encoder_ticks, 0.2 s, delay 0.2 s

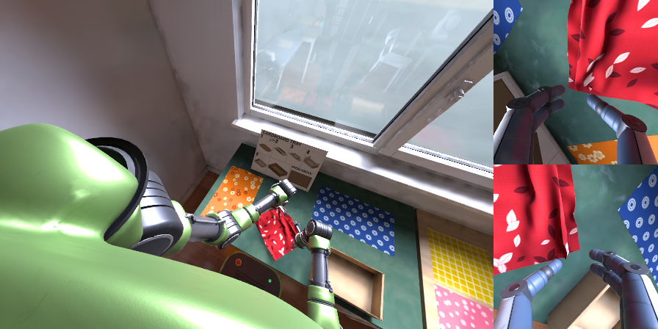R joints -12 -13 97 16 -96 49, 375 -160 74, 28 -18 -94, 75 -58 33, 40, tips 0 -29 145, 12 28 146, -12 28 146. L joints -27 12 69 -5 -101 -10, 491 21 74, 28 -18 -94, -75 58 -33, 32, tips 0 25 146, 12 -24 147, -12 -24 146. Torso joints 775. Base. Camera 97 31 1010, 50 25 -83, 45 -89 0
1908,1903,3146,2234,954,2608,40,0,-29,145,12,28,146,-12,28,146,1744,2183,2838,1987,897,1932,32,0,25,146,12,-24,147,-12,-24,146,775,0,0,2048

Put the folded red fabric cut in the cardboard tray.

1936,1942,3123,2200,860,2394,40,0,-30,145,12,28,146,-12,29,147,1738,2093,2961,2058,828,2139,32,0,25,146,12,-24,147,-12,-25,147,775,0,0,2048
